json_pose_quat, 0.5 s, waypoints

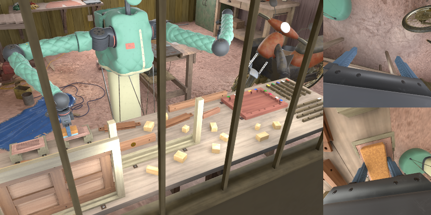R 538 -637 75, 0 0 -100, -100 8 0, 54. L 245 767 284, 0 0 -100, 0 100 0, 110. Base. Camera 1905 -814 1038, -73 43 -54, 51 86 0
{"right": {"position": [0.538, -0.637, 0.075], "rotation": [0.003, -0.677, 0.736, 0.000], "gripper": 0.054}, "left": {"position": [0.245, 0.767, 0.284], "rotation": [0.000, 0.000, -1.000, 0.001], "gripper": 0.110}, "base": [0.000, 0.000, 0.000]}

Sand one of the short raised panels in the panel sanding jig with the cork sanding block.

{"right": {"position": [0.541, -0.607, 0.067], "rotation": [0.001, -0.677, 0.736, 0.000], "gripper": 0.044}, "left": {"position": [0.247, 0.768, 0.283]}, "base": [0.000, 0.000, -0.002]}
